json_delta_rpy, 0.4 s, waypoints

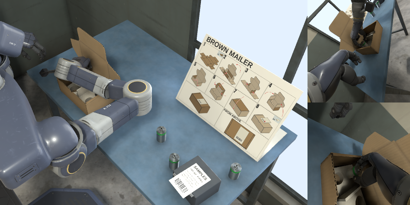R 405 219 869, 25 5 -97, 63 75 20, 26, tips 15 26 124, 24 69 125, 6 65 125, -10 43 56, -22 42 51. L 297 398 925, 25 -2 -97, -63 75 -18, 45, tips 15 -17 125, 24 -77 125, 6 -77 126, -10 -40 66, -21 -39 60. Base. Camera -82 -747 1864, 45 49 -75, 73 -68 0

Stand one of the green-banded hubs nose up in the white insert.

{"right": {"position": {"x": -1.6, "y": 0.3, "z": -4.0}, "rotation": {"roll": -0.6, "pitch": 0.6, "yaw": 0.0}, "grip": 0.11, "thumb": {"thumb_x": 5.0, "thumb_y": 38.8, "thumb_z": -17.9}, "index": {"index_x": -3.4, "index_y": -23.7, "index_z": -8.7}, "middle": {"middle_x": -0.1, "middle_y": -11.9, "middle_z": -4.9}, "ring": {"ring_x": -0.2, "ring_y": -0.6, "ring_z": 0.2}, "little": {"little_x": 0.7, "little_y": -0.9, "little_z": 0.6}}, "left": {"position": {"x": -0.1, "y": -0.1, "z": 0.1}, "thumb": {"thumb_x": 0.1, "thumb_y": 0.2, "thumb_z": 0.0}, "index": {"index_x": 0.0, "index_y": -0.1, "index_z": 0.0}, "middle": {"middle_x": 0.0, "middle_y": -0.1, "middle_z": 0.0}, "ring": {"ring_x": 0.0, "ring_y": 0.0, "ring_z": 0.1}, "little": {"little_x": 0.5, "little_y": 0.0, "little_z": -0.2}}, "base": {"forward": 0.1, "left": 0.0, "turn_left": 0.0}}
